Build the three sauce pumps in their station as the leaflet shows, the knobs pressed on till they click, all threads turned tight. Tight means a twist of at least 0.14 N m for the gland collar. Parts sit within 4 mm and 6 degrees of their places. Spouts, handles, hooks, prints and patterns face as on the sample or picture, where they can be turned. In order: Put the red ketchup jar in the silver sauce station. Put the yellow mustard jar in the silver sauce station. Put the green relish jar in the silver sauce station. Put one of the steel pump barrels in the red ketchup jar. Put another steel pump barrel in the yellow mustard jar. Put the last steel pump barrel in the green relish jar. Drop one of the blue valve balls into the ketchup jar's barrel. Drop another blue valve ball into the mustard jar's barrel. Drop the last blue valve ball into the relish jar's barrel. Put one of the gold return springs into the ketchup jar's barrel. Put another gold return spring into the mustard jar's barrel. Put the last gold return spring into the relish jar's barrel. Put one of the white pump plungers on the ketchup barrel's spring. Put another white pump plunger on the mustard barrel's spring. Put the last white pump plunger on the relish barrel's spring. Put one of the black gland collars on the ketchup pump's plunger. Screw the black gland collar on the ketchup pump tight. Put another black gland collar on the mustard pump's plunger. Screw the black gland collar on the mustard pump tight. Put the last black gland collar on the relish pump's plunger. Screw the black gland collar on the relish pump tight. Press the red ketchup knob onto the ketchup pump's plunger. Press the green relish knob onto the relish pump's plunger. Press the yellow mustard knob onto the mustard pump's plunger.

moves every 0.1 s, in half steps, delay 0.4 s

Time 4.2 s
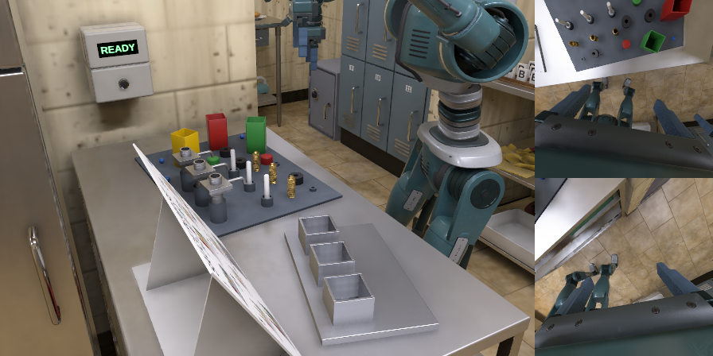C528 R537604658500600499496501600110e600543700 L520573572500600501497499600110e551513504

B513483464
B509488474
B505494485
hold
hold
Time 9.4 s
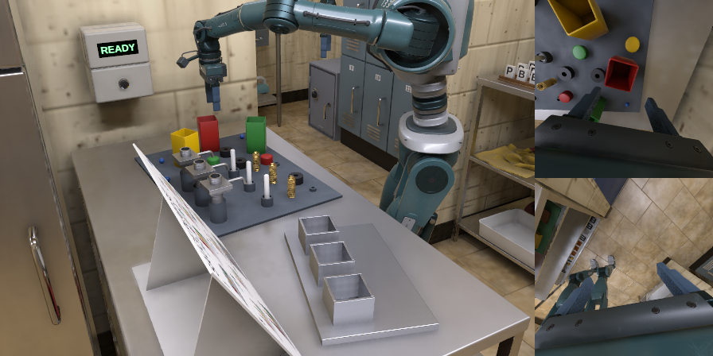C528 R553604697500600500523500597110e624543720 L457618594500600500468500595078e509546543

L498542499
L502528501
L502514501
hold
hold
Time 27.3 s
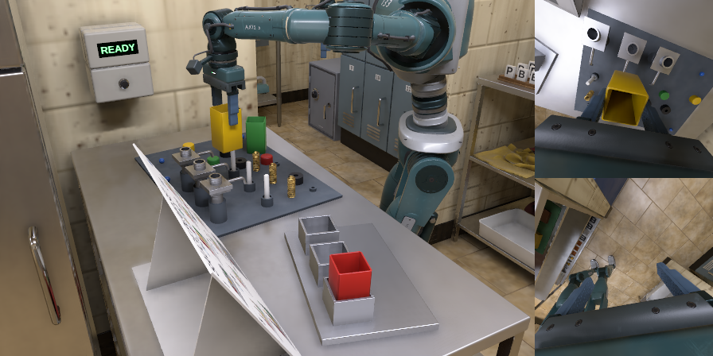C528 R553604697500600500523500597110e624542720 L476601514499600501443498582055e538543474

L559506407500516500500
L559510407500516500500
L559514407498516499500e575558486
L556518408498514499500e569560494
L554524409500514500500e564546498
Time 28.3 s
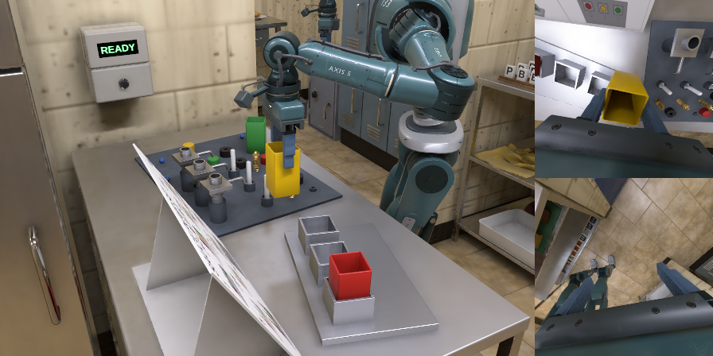C528 R553604697500600500523500597110e624542720 L508607464499600501470498595055e580570457

L549524413499510502500e532510505
L539520430498508499500e519508504
L528514449e512502503
L513508473498502499500
hold
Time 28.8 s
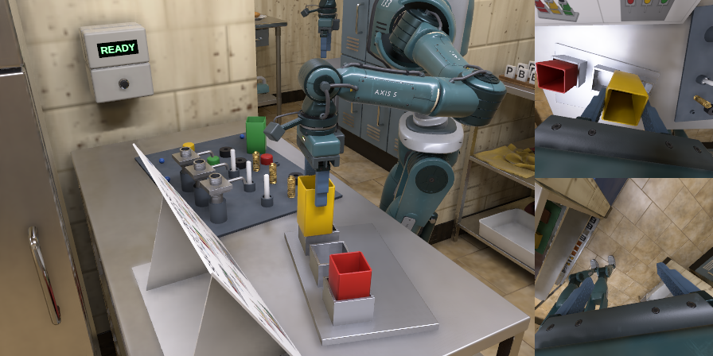C528 R553604697500600500523500597110e624543720 L523614440498600501481499598055e594573457

hold
L499498502
hold
L502504501
L504508500
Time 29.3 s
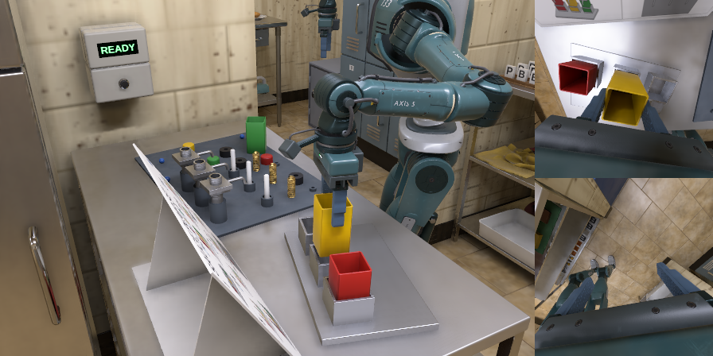C528 R553604697500600500523500597110e624543720 L528617430499600500484500599055e597574458

L504510500
L502508501500502500500
L502508501
L500510500
L500510500
L500510500
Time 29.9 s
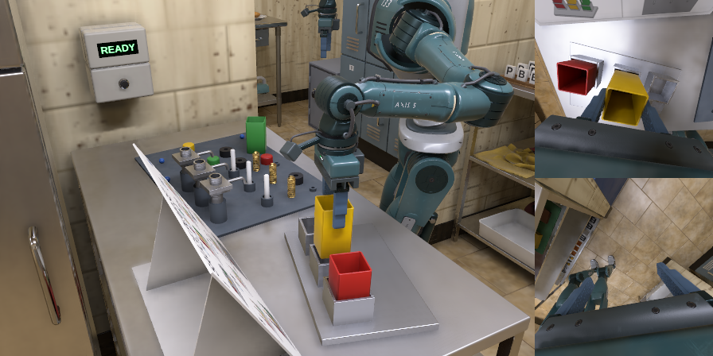C528 R553604697500600500523500597110e624542720 L528618430499600500484500599055e598574458

L500512500
L500512500
L500510500
L500510500
L500512500
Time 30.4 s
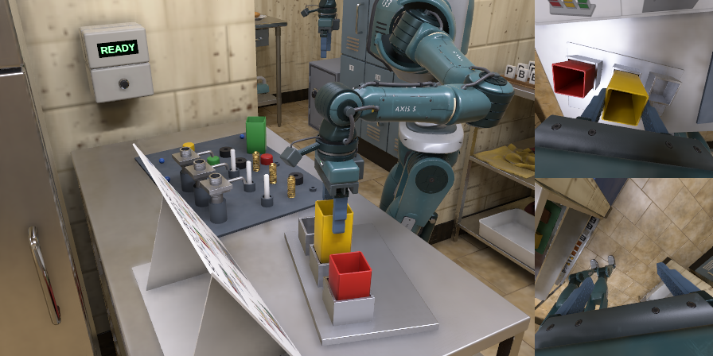C528 R553604697500600500523500597110e624542720 L528621430499600500485500599055e598574458

L502512501
L502512501
L500510500
L500510500
L500510500
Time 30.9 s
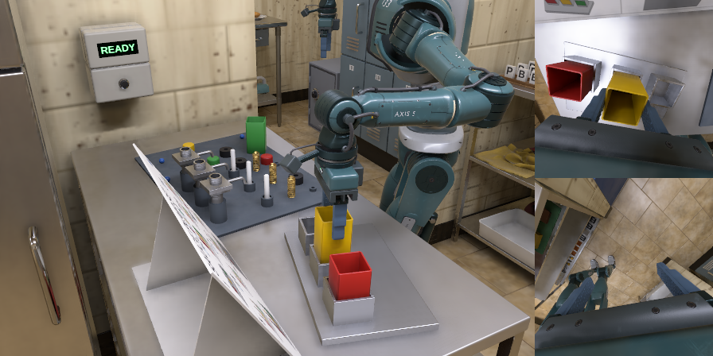C528 R553604697500600500523500597110e624542720 L528624430499600500485500599055e598574458

L500512500
L500512500e501510503
L500512500
L500510500
L500510500
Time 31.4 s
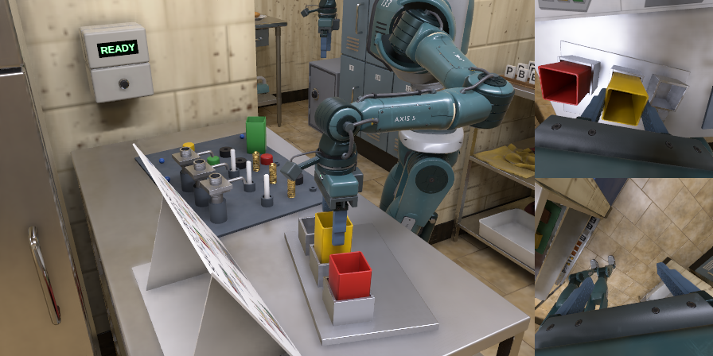C528 R553604697500600500523500597110e624542720 L528627431499600500485500599055e599575458

L500510500
L500512500
L500512500
L499510502
L499510502
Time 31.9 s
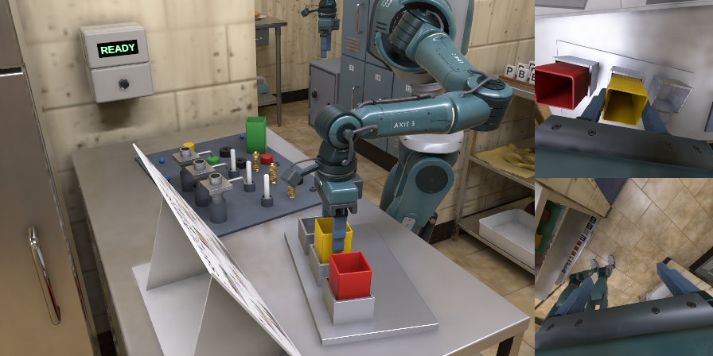C528 R553604697500600500523500597110e624542720 L528630430499600500485500599055e599576459

L500500500
hold
hold
hold
hold
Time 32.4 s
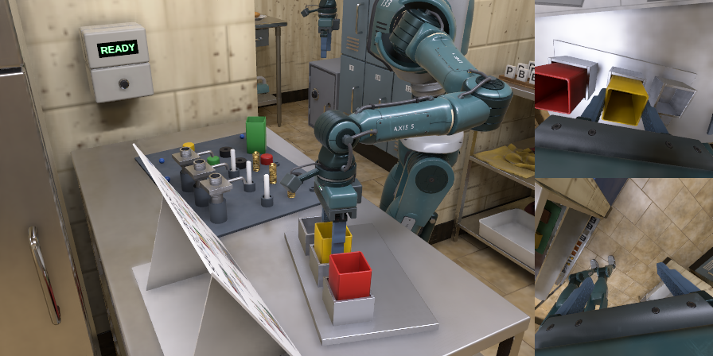C528 R553604697500600500523500597110e624542720 L528632431499600500485500599055e598576459

hold
L500500500500500500514
hold
hold
hold
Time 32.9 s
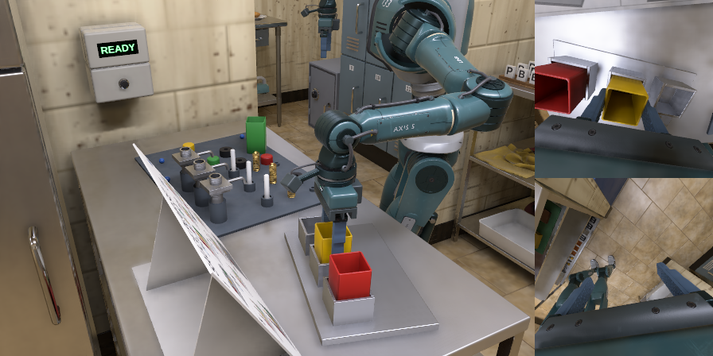C528 R553604697500600500523500597110e624542720 L528632431499600500485500599055e598576459

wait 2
L500476500
L499452502
L497438510
L493440524500500500508
L487456553500502500500e500502500
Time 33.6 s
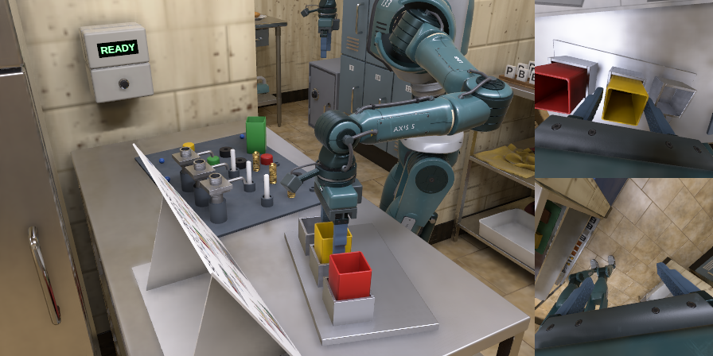C528 R553604697500600500523500597110e624542720 L528632431499600500485500599069e599576459

L480476581e499508502
L475492597500502500500e496502500
L474500603500504500500e489500498
L475502606503504499500e483500497
L474502608503504499500e475494495
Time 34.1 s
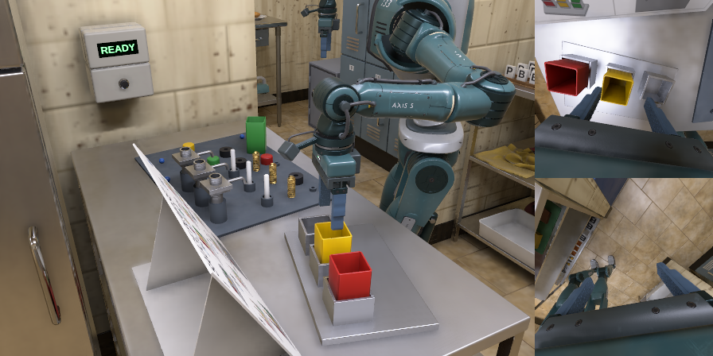C528 R553604697500600500523500597110e624543720 L527619436498600500485500599077e599574458

L474502608502504501500e466490494
L474502608502506501500e457484494
L473502605e446478494
L472504607500504500500e436474495
L474504608501506498500
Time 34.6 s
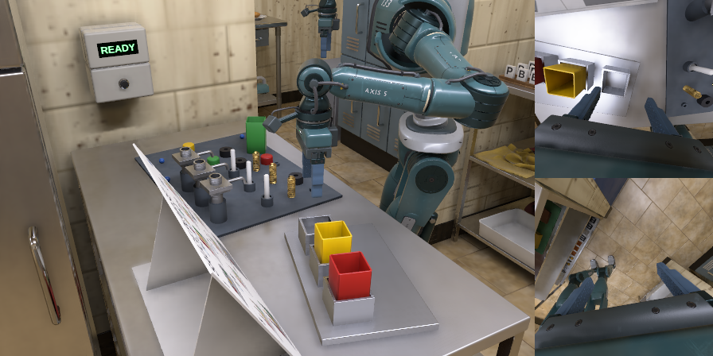C528 R553604697500600500523500597110e624542720 L520618463499600500488500599077e595574458

L474500608502506501500
L475502606502504501500
L473502605502504501500
L473502605503506499500
L472502607
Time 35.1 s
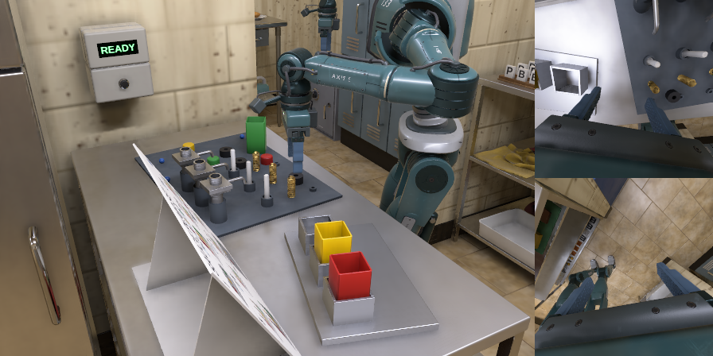C528 R553604697500600500523500597110e624542720 L513618492499600500493500600077e579567456

L472502607502504501500
L472502607502506501500e397454565
L474502608e404454573
L474502608500504500500
L473502605500504500500
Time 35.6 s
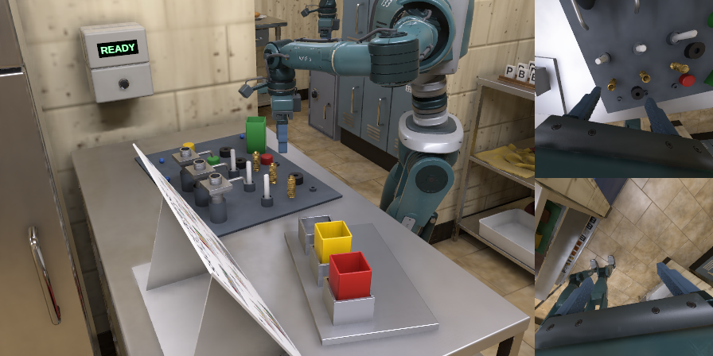C528 R553604697500600500523500597110e624542720 L506619520499600500497500600077e554554462

L473500605502504501500
L473502605503504499500
L473502605502504501500e444488595
L474502603502504501500
L476500600502504501500
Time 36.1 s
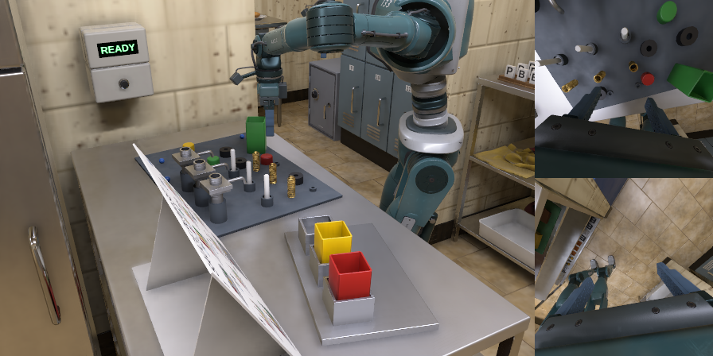C528 R553604697500600500523500597110e624542720 L499619549500600500501500600077e528544483

L480502581
L484502558
L492500530
hold
hold
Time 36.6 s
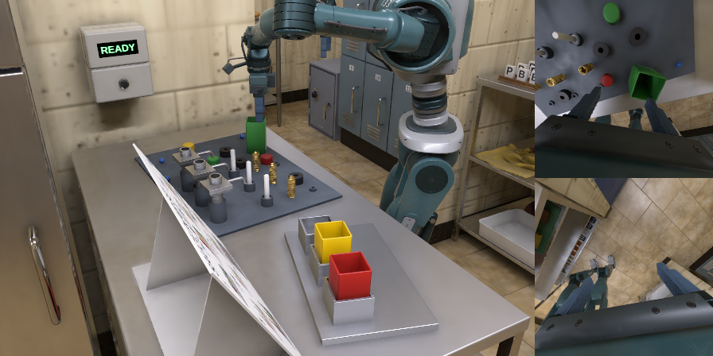C528 R553604697500600500523500597110e624542720 L493620577500600501504499600077e514543508

L501500498500502500500
hold
hold
L495518501
L489536503500502500500
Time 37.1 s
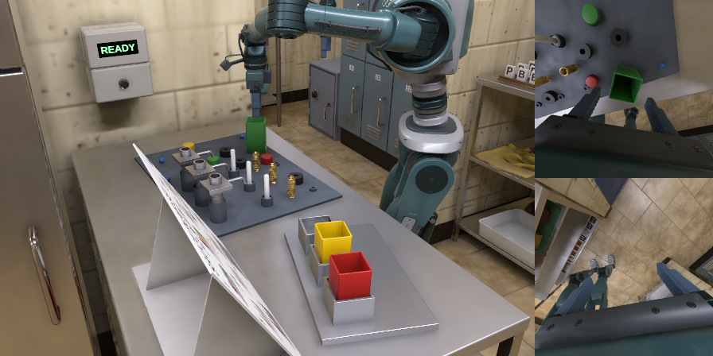C528 R553604697500600500523500597110e624542720 L491620585500600501505499600077e511544515

L492550502e494520515
L497554501
L500546500
L500532500
L500516500
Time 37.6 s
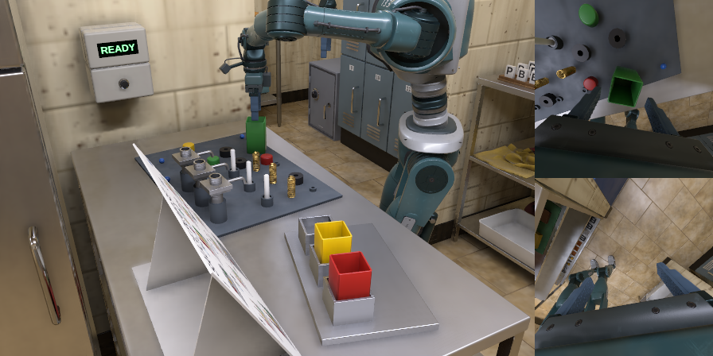C528 R553604697500600500523500597110e624542720 L490623585500600501506499600077e511546516

hold
hold
L500498500500500500474
hold
L500500500
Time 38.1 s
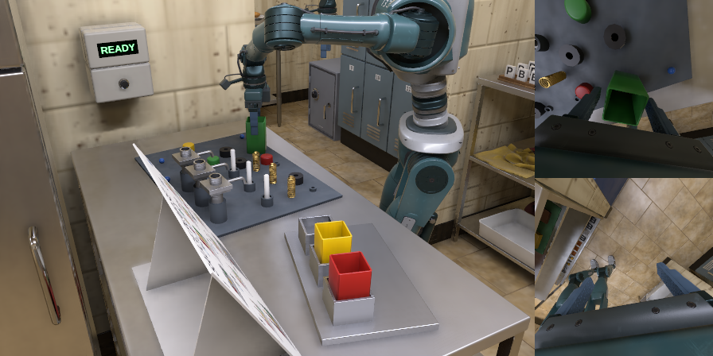C528 R553604697500600500523500597110e624543720 L489634585500600501506499600077e510550519

hold
hold
hold
hold
L500500500500500500495
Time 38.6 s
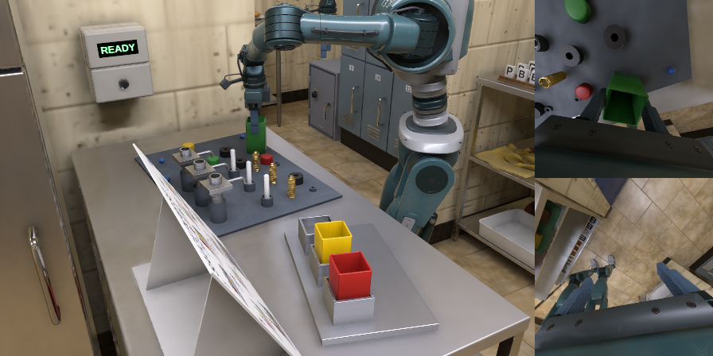C528 R553604697500600500523500597110e624543720 L489633585500600501506499600056e510550519

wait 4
L503482483
L507462465500498500500
L514440445
L520430431500496500500e531456428
L523430418500496500500
L527440411498494499500
L529456403498494499500
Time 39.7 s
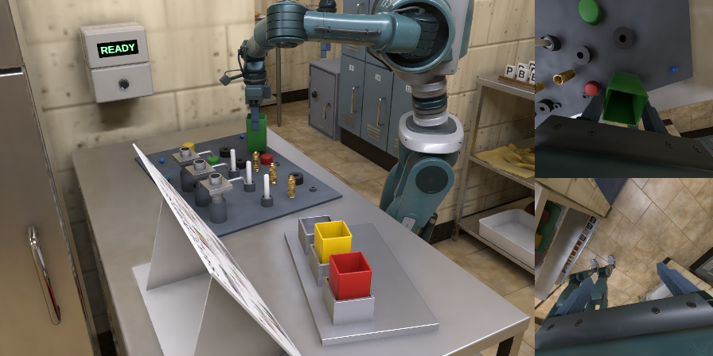C528 R553604697500600500523500597110e624543720 L490628580500600501506499600055e511548514

L529470399498494499500
L532484394
L532494394498494499500
L532500394500494500500
L531504393500494500500
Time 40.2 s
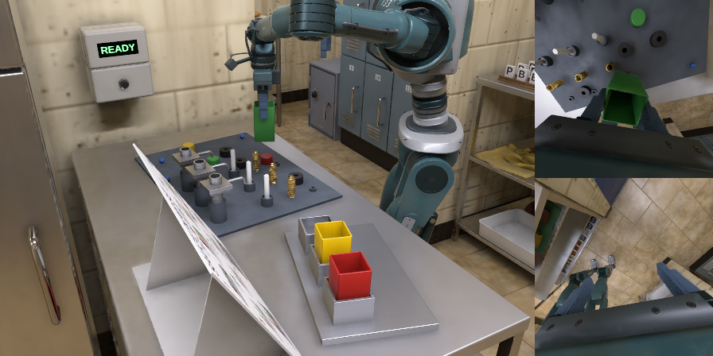C528 R553604697500600500523501597110e624542720 L497613557499600501501499600055e522541491

L533504392498494499500
L533504392498494499500
L531502393498494499500
L529504392498494499500
L529504392498494499500e600562480
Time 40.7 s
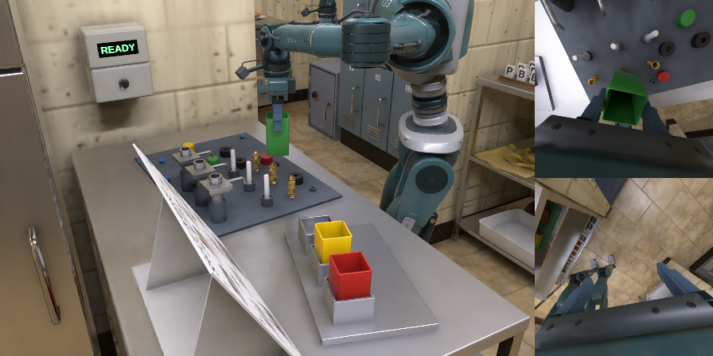C528 R553604697500600500523501597110e624543720 L505612529499600501496498600055e545549468

L529504392498494499500e594564490
L526502392500494500500
L525504390498494499500
L525504390498494499500e565518504
L523504390e556504503
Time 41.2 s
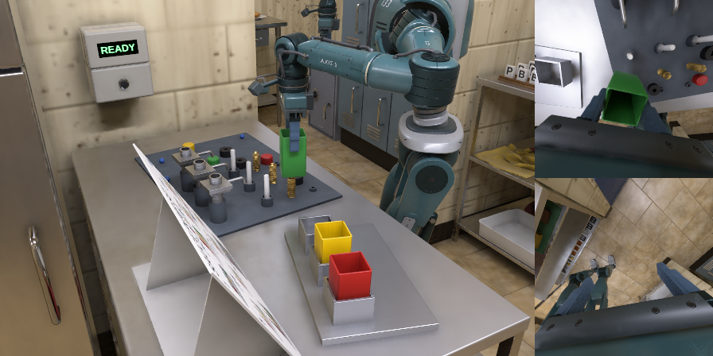C528 R553604697500600500523501597110e624543720 L514613500499600501491499600055e573564457

L520504391497496501500e547490502
L518506395497496501500
L513510415
L508512442500498500500
L504508470
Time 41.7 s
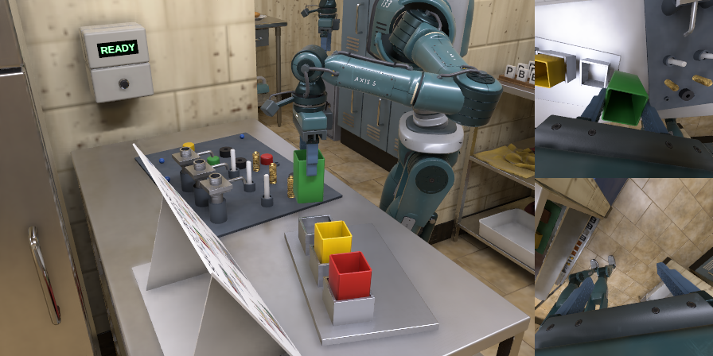C528 R553604697500600500523500597110e624543720 L521614472499600501486498599055e593573457

L502502489
hold
hold
hold
hold
